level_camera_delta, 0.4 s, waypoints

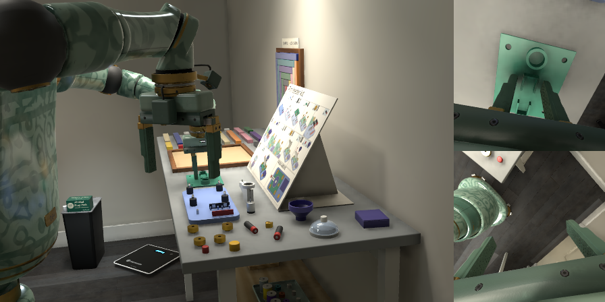R -84 198 763, 0 100 0, 89 0 -46, 110. L -89 392 1416, 0 100 0, -99 0 -13, 37. Base. Camera 414, -1 22 97, 100 5 0

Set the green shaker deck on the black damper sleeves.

R500500500 L500501500500499499463
